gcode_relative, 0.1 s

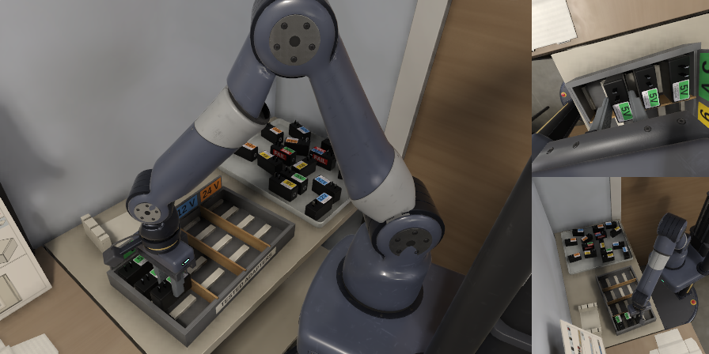R 417 188 65, -1 0 -100, 99 -16 -1, 31. Base. Camera 52 535 705, 35 -71 -62, -89 -46 3

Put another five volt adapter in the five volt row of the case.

G91 G1 X-0.2 Y-0.1 Z-5.1 A0.0 B0.0 C0.0 S22.0
